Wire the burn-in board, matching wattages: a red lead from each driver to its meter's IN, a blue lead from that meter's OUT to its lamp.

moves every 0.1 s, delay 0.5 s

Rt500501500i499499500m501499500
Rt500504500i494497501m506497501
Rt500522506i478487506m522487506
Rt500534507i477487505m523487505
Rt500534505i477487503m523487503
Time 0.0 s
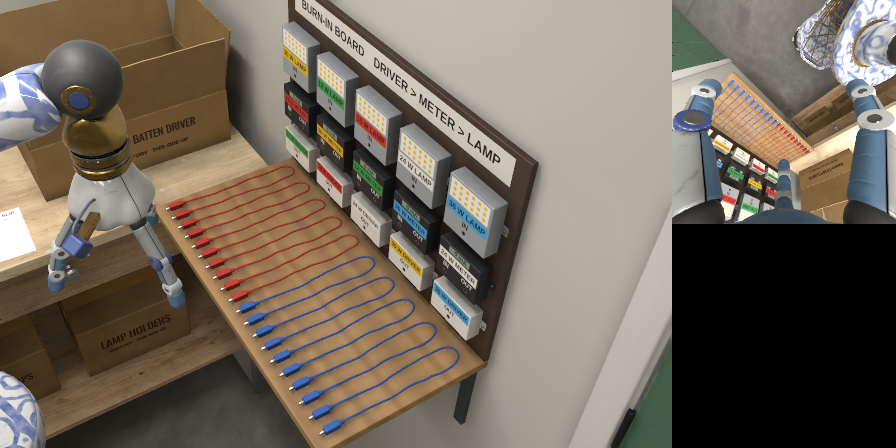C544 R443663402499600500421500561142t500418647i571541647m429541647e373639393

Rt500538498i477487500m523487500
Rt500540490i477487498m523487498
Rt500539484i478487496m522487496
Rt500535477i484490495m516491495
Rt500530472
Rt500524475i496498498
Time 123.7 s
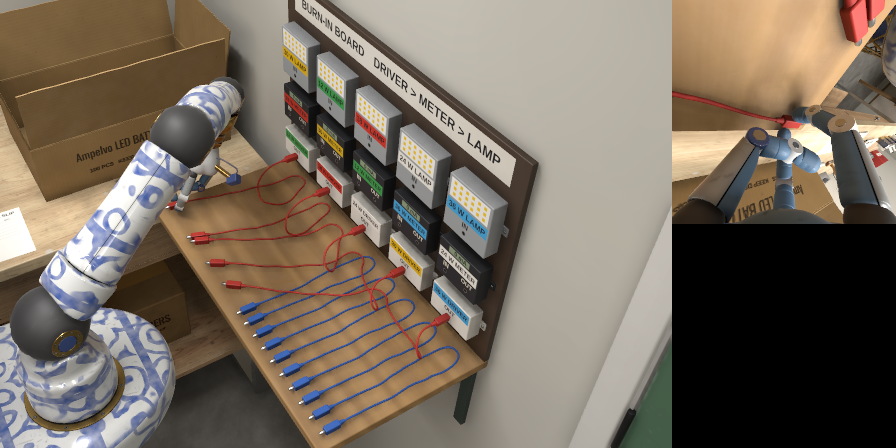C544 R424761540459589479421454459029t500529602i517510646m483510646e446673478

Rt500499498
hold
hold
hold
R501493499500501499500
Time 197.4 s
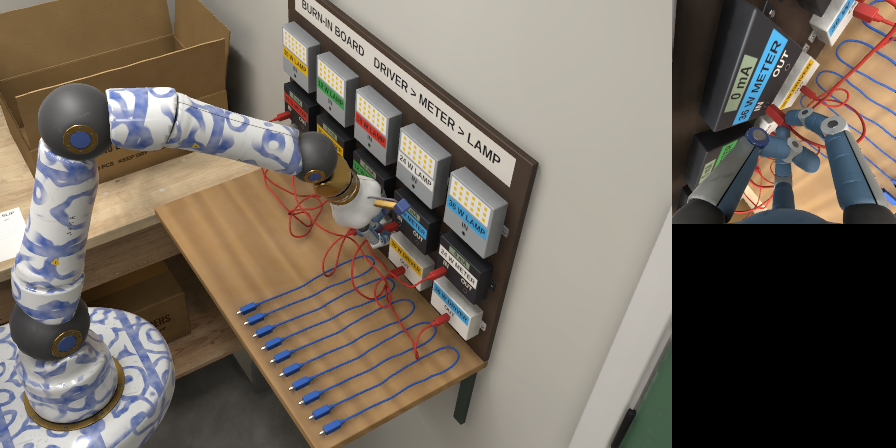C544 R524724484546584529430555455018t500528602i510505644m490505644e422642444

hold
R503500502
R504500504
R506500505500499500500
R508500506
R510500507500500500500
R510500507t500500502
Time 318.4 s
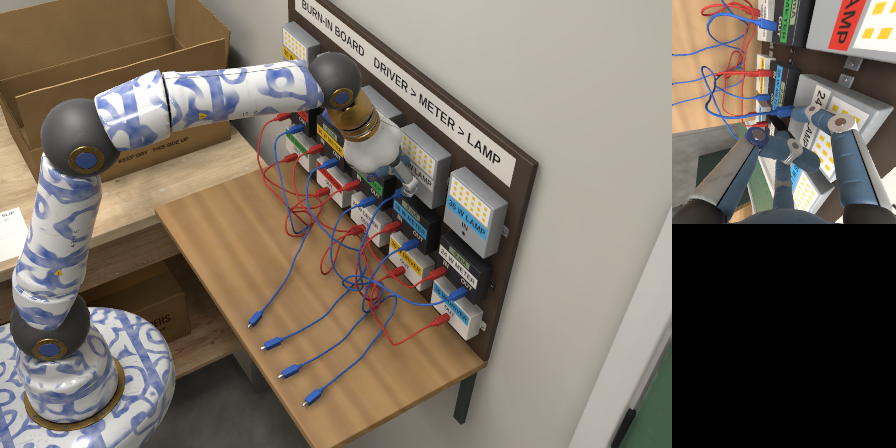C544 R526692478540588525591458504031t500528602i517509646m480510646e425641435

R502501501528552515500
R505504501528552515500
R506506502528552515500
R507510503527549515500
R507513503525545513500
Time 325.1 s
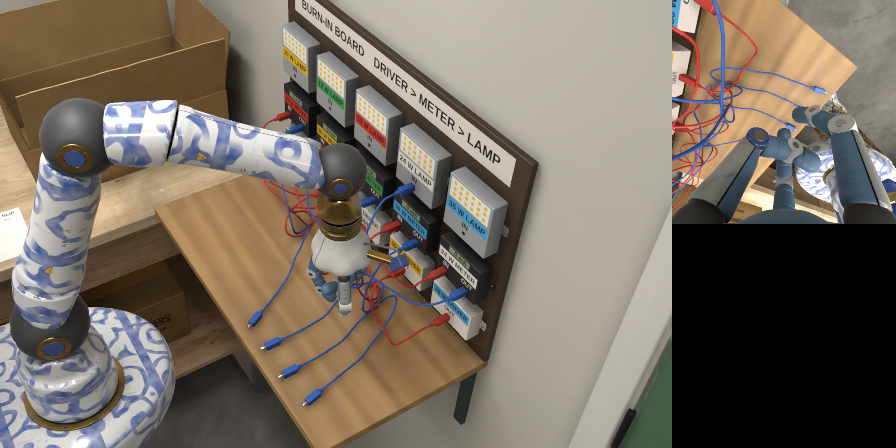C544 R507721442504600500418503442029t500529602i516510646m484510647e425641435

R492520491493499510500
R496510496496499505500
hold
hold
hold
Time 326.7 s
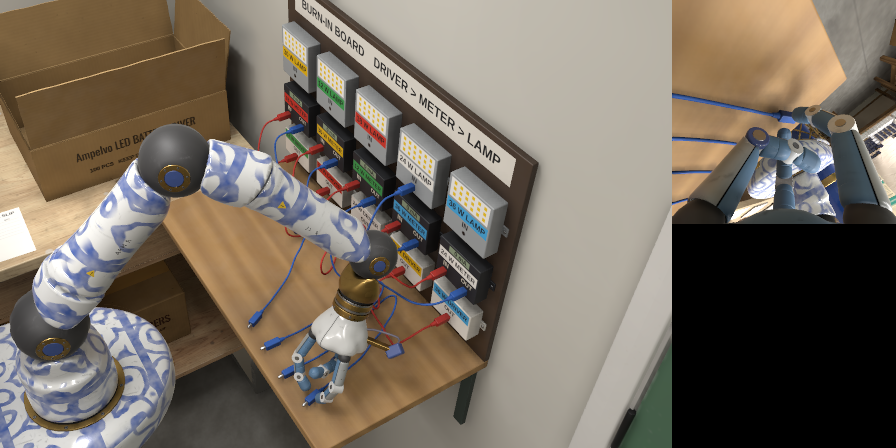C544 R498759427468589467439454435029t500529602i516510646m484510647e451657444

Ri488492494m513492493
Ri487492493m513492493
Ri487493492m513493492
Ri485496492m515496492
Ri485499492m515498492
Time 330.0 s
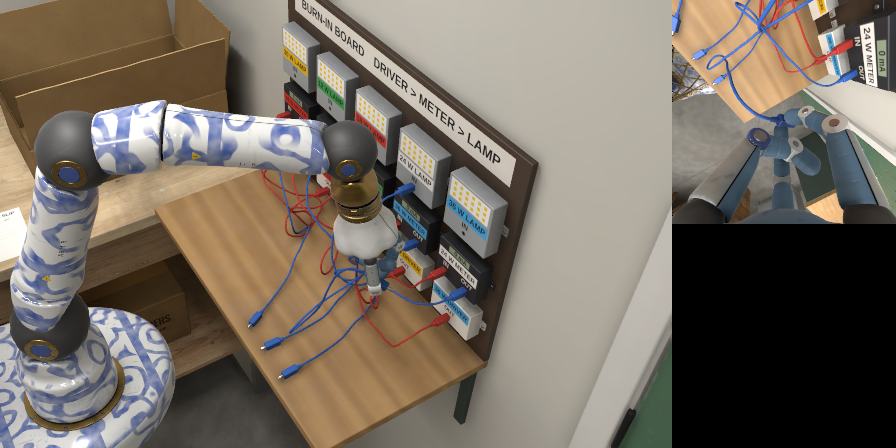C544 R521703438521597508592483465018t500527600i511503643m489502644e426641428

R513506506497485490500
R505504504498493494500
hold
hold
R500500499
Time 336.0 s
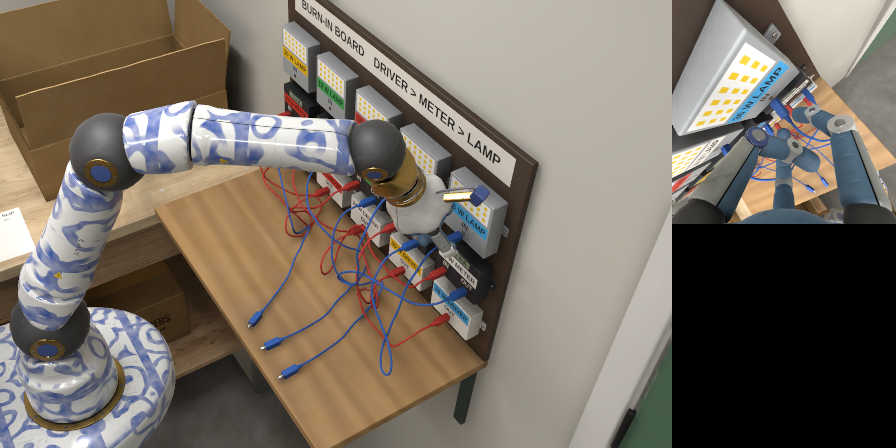C544 R544696451545584530439553441029t500528602i516510646m483509647e435645433

Ri487492493m514492493
Ri487492493m514492493
Ri487492492m514493492
Ri487493491m514494491
hold
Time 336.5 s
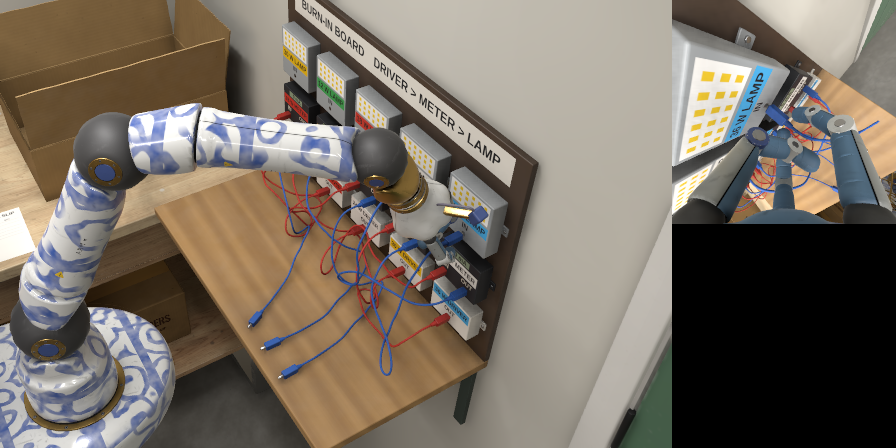C544 R545698452546584530430555455028t500528602i516510646m483509647e435645433

Rt500500498i487496492
Rt500500497
Rm513497493
hold
hold
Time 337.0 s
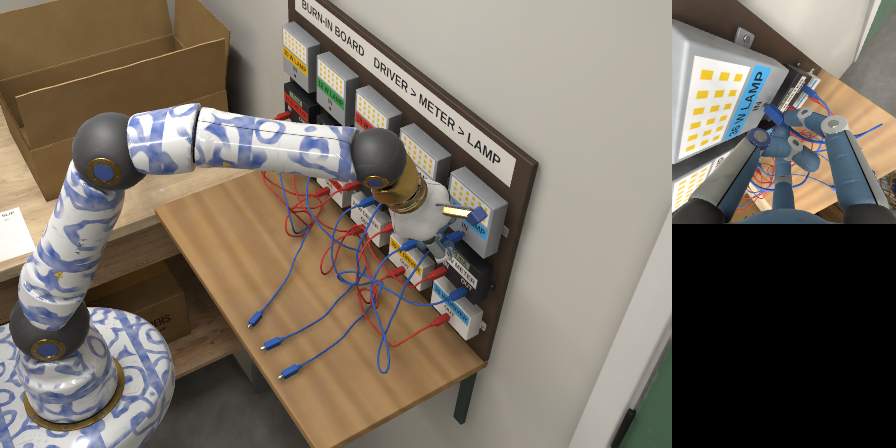C544 R545698451545584530430554454016t500528603i509503643m491503643e435645433

R503499503
R504499504500501500500
R506499506
R507500507
R509500508
R510500508
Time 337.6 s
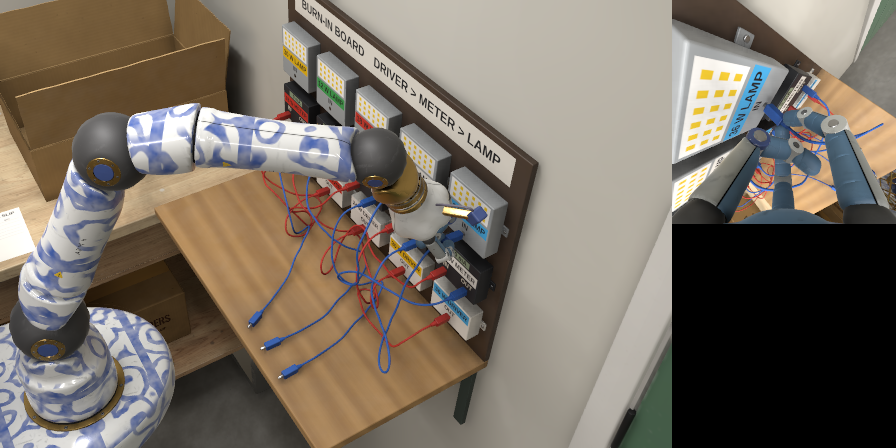C544 R545698451545584530430554454016t500528600i509503642m491503643e435645433

R508501506t500499499i489493493
R504502502
R502501502
Rt500500501
hold
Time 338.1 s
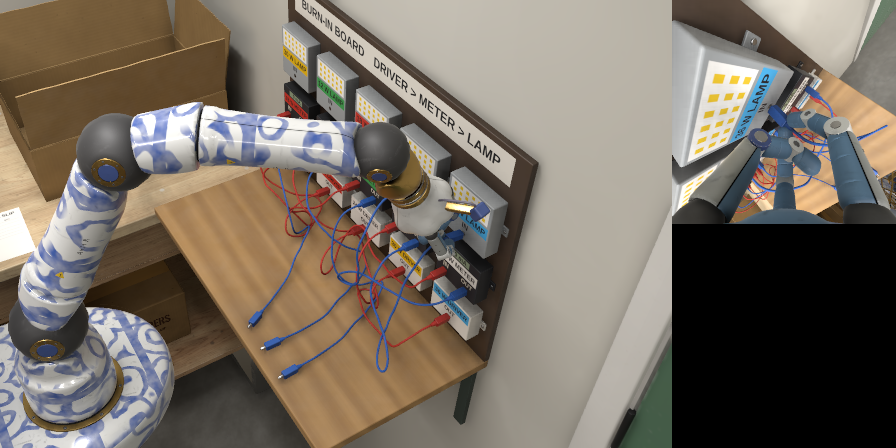C544 R546697452545584529429554455019t500528600i509508643m491507644e437646434

Rt500501502m512493493
Rt500501502i498499497m503498497
Rt500501502i506504499m494504499
Ri506504499
Rt500499498i507503499m493502499
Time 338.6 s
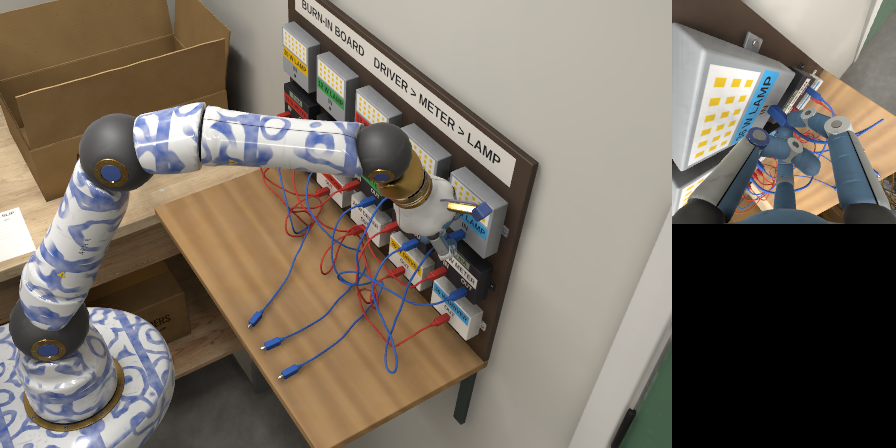C544 R547697453545584529429554455018t500527599i510507643m492507643e437646434

Ri507502498m492503499
Ri504501501m495502501
Ri498498502m499499503
Ri494496501m503497502
Ri495496502m503497502
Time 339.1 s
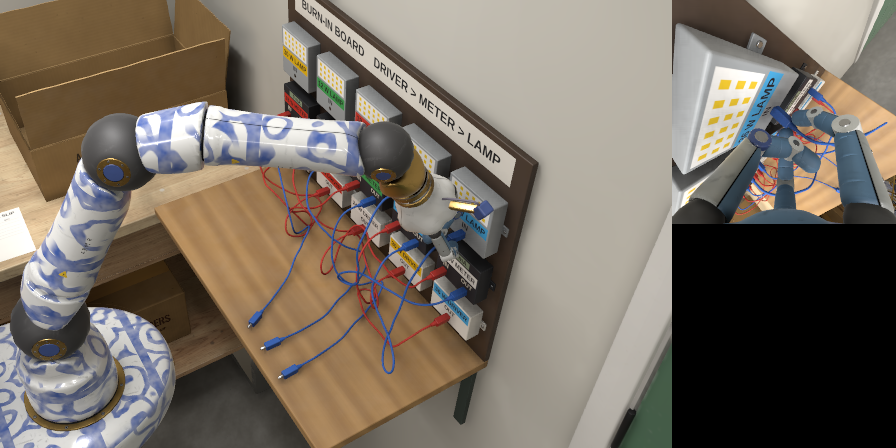C544 R547698454546584529429554455027t500528602i515511642m487510642e437646434

Rt500501501i498498502m501499502
Rt500501502i500500503
Rt500501502i501501502
Rt500500502
R500499500t500500501
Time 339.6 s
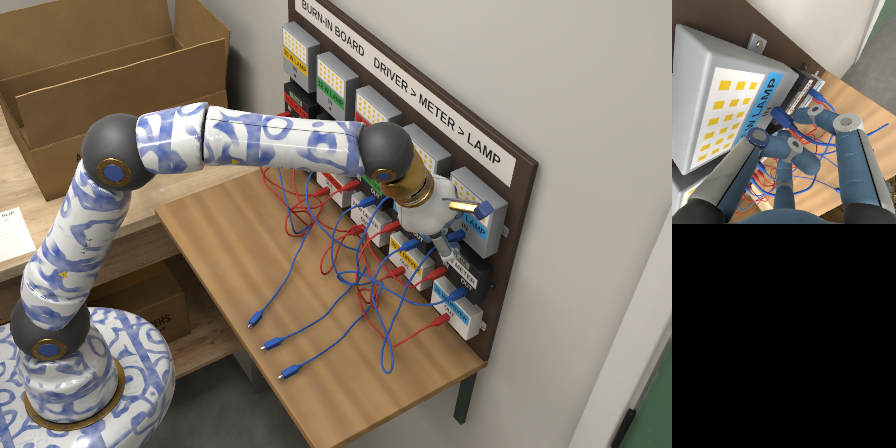C544 R547698453546584529429554455028t500527600i516510643m483510644e437646434

R497494498
R493487496
R481486492498500502500
R469492488497500505500
R459507487494500509500
R453524488492500514500
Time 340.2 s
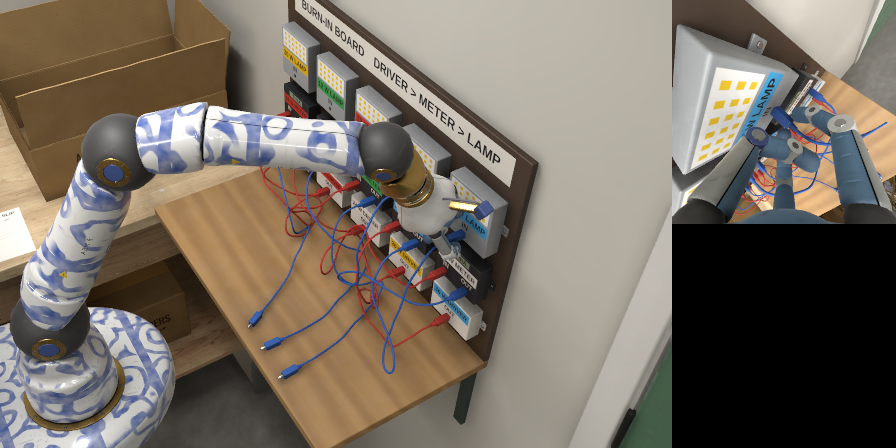C544 R547697453546584529429554455029t500528602i516510646m484510646e437646434

R453537491490500517500
R455542491489500519500
R457544492488501520500
R458545492488501521500
R459546492488501521500
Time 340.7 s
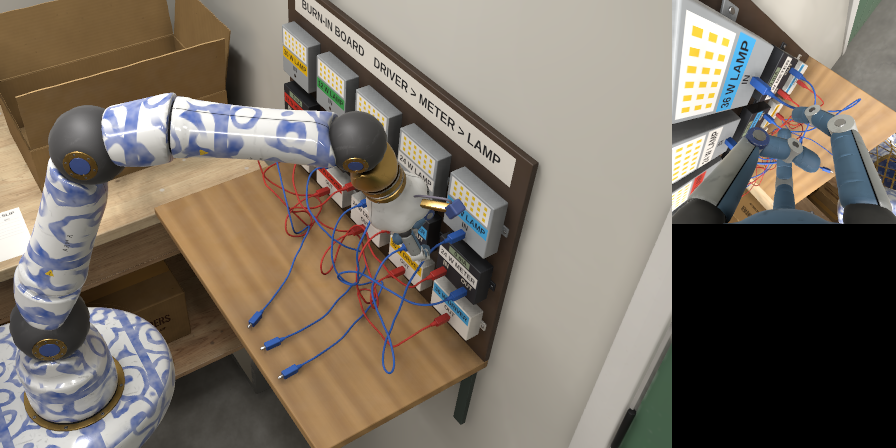C544 R535694449541588526426548453029t500528602i516510646m484510646e429642433

R460548492487500521500
R461549492487500520500
R462550492488501520500e520509509
R467545492488501519500e525512510
R474539492489500518500
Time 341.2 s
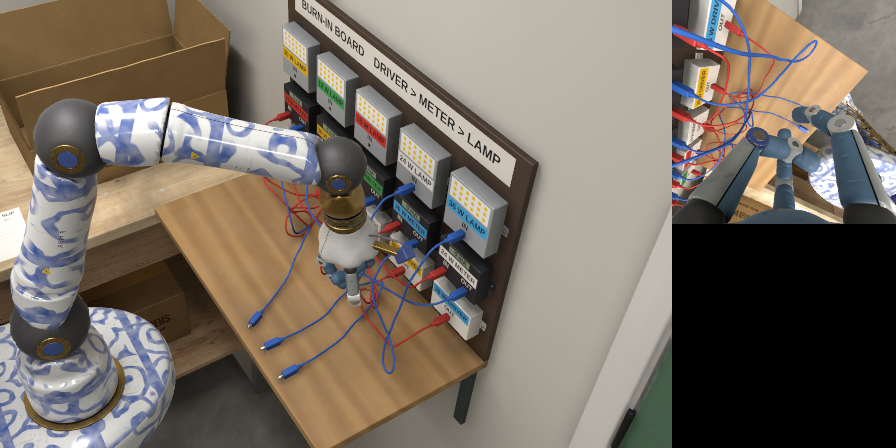C544 R509718443508600506415510447029t500528603i516510646m484510646e424641434

R482530494491500515500
R488521496493500511500
R494512497496500507500
hold
hold
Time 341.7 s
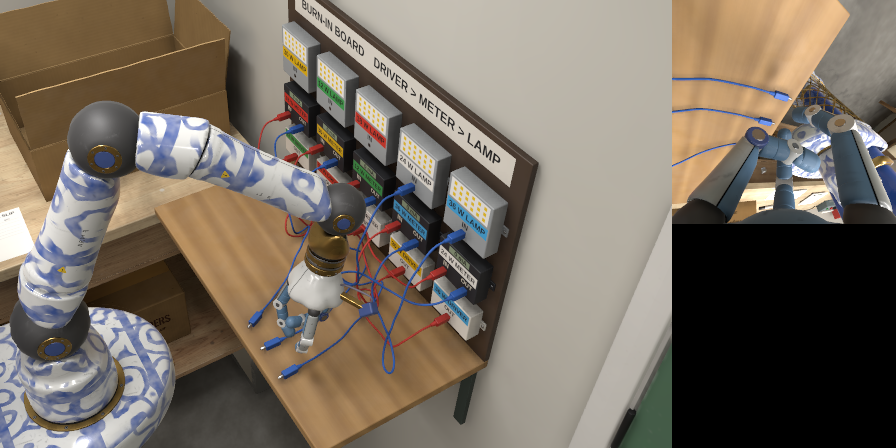C544 R491740438477596486418473450029t500528602i516510646m484510646e432645439

hold
R505511504500496499500
R510521508500493500500
R510522508499494500500
R506518505500496500500
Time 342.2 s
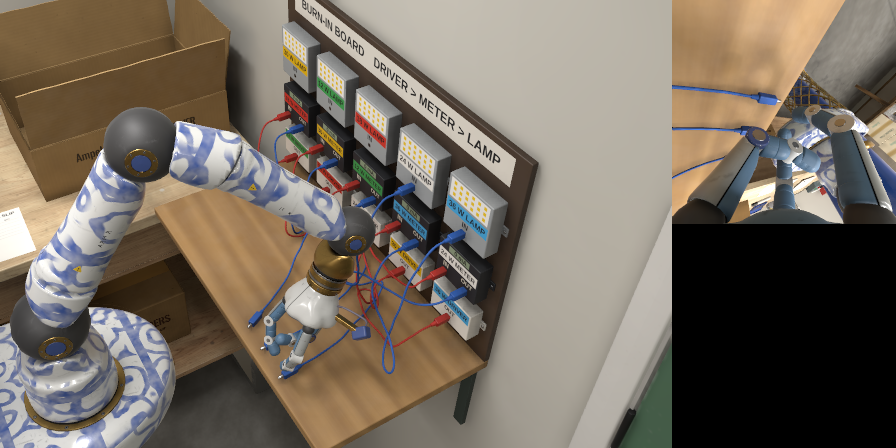C544 R485750436461589477424454454029t500528602i516510646m484510646e441650443

R502513502500498499500
R502509501
hold
R500501500
hold
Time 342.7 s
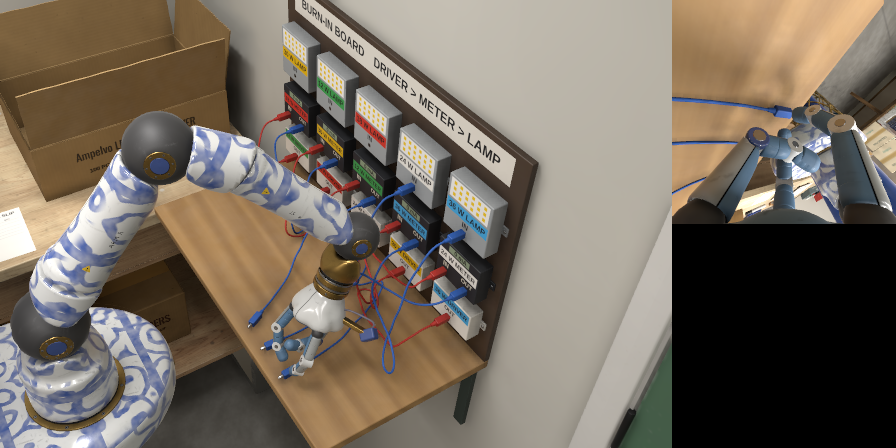C544 R488757438463589473428454449029t500528603i516510646m484510646e445653446

R500500500
Ri494496501m506496501
Ri488493494m512492494
Ri487492493m513492493
Ri487493492m513493492
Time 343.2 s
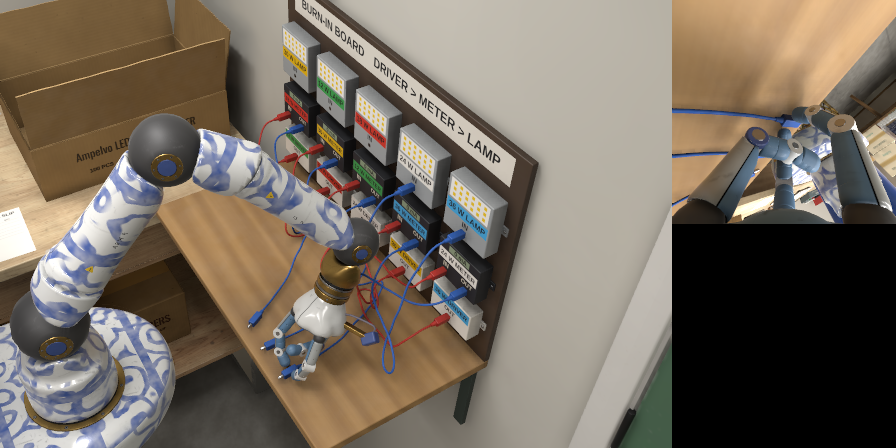C544 R489760439463589473428454448029t500528602i516510646m484510646e447655447

Ri485496492m515496492
Ri485499492m515498492
Rt500500498m515499492
Rt500499497
hold
hold
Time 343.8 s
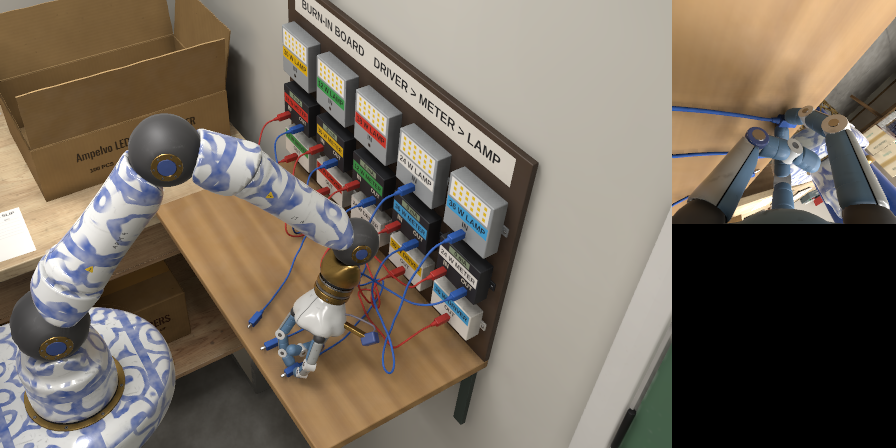C544 R489760439464589473428455448019t500528603i512503644m488503644e447655447

hold
hold
hold
R500493500501498500500
R500485501503496500500
R499473503506489500500
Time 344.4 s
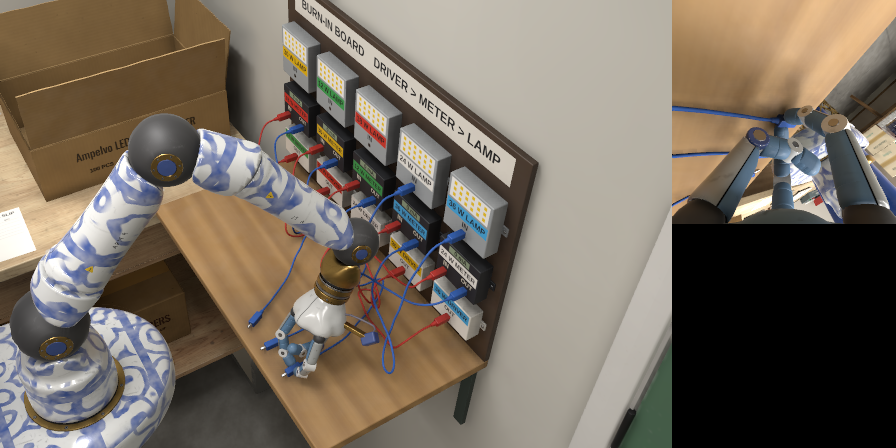C544 R489760439464589473428455448018t500527600i511502643m489502643e447655447

R498462507510481500500
R497452515515471499500
R496447523519463498500
R496448530519458497500
R495452535517457496500
R495455541515456494500
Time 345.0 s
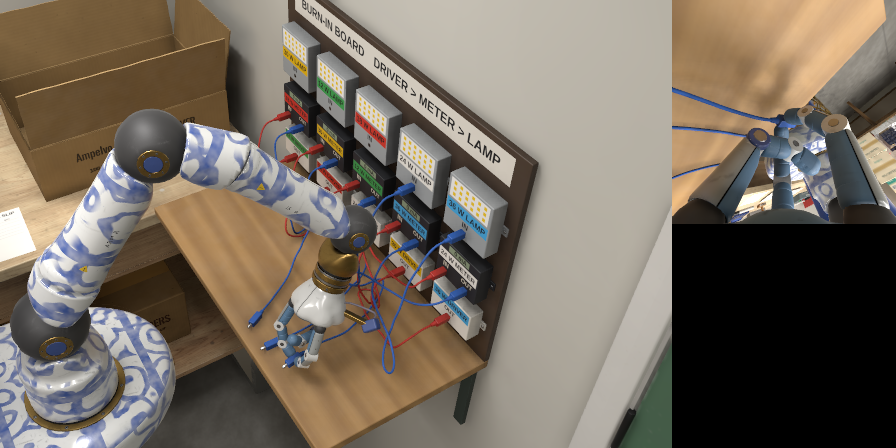C544 R489752440467591475434458437018t500527600i511502643m489502643e444652445

R495458544513456493500
R496462547511456492500
R496466549510456491500
R496469551508456489500
R496471552506456487500
